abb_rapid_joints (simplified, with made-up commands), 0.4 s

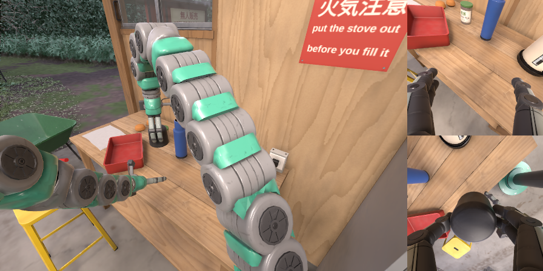R joints -2 11 -3 9 5 37 -158, 642 -145 362, 1 0 -100, -96 27 -1, 65, tips 0 -44 145, 12 38 146, -12 37 146. L joints -23 5 7 33 -11 -6 89, 628 -66 165, 65 -43 -63, -48 -87 11, 126, tips 0 75 145, 12 -74 147, -12 -74 147. Camera 31 -40 715, 77 -38 -52, -44 -90 0
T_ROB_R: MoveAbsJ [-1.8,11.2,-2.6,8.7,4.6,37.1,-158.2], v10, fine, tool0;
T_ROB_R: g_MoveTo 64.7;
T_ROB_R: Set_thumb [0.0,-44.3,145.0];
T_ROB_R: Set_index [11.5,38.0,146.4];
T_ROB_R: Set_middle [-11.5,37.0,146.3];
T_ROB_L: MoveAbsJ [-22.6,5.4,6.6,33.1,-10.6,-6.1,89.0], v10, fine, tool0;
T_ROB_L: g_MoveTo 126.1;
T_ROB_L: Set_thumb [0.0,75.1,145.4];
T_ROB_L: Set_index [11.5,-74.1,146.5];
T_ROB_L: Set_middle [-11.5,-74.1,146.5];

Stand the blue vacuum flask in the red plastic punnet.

T_ROB_R: MoveAbsJ [-1.7,11.3,-2.5,8.4,4.5,37.5,-158.4], v10, fine, tool0;
T_ROB_R: g_MoveTo 49.8;
T_ROB_R: Set_thumb [0.0,-17.6,140.1];
T_ROB_R: Set_index [11.5,17.1,142.4];
T_ROB_R: Set_middle [-11.5,16.3,142.3];
T_ROB_L: MoveAbsJ [-24.7,10.9,9.2,31.6,-19.6,-15.0,86.1], v300, fine, tool0;
